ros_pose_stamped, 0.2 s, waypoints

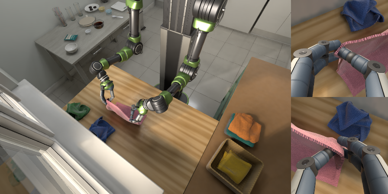R 581 -147 963, 63 32 -71, 51 -86 7, 0, tips 0 -7 146, 12 4 147, -12 5 147. L 590 75 975, 63 -34 -70, -53 -85 -6, 0, tips 0 5 142, 12 -6 144, -12 -7 144. Base. Camera 820 407 1833, -40 -35 -85, -57 82 -7
right_pose: {position: {x: 0.5807, y: -0.1472, z: 0.9628}, orientation: {x: -0.887, y: -0.257, z: -0.377, w: 0.072}}
right_gripper: {position: 0.0000}
right_thumb: {thumb_x: 0.0000, thumb_y: -0.0067, thumb_z: 0.1460}
right_index: {index_x: 0.0115, index_y: 0.0044, index_z: 0.1474}
right_middle: {middle_x: -0.0115, middle_y: 0.0045, middle_z: 0.1473}
left_pose: {position: {x: 0.5903, y: 0.0745, z: 0.9750}, orientation: {x: 0.884, y: -0.264, z: 0.377, w: 0.078}}
left_gripper: {position: 0.0000}
left_thumb: {thumb_x: 0.0000, thumb_y: 0.0051, thumb_z: 0.1416}
left_index: {index_x: 0.0115, index_y: -0.0061, index_z: 0.1438}
left_middle: {middle_x: -0.0115, middle_y: -0.0066, middle_z: 0.1443}
base: {forward: 0.0000, left: 0.0000, turn_left: 0.000}

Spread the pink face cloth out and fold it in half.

right_pose: {position: {x: 0.5944, y: -0.1471, z: 0.9518}, orientation: {x: -0.891, y: -0.261, z: -0.365, w: 0.076}}
right_thumb: {thumb_x: 0.0000, thumb_y: 0.0178, thumb_z: 0.1320}
right_index: {index_x: 0.0115, index_y: -0.0149, index_z: 0.1372}
right_middle: {middle_x: -0.0115, middle_y: -0.0148, middle_z: 0.1371}
left_pose: {position: {x: 0.6026, y: 0.0743, z: 0.9640}, orientation: {x: 0.886, y: -0.272, z: 0.367, w: 0.082}}
left_thumb: {thumb_x: 0.0000, thumb_y: -0.0071, thumb_z: 0.1353}
left_index: {index_x: 0.0115, index_y: 0.0038, index_z: 0.1390}
left_middle: {middle_x: -0.0115, middle_y: 0.0039, middle_z: 0.1399}
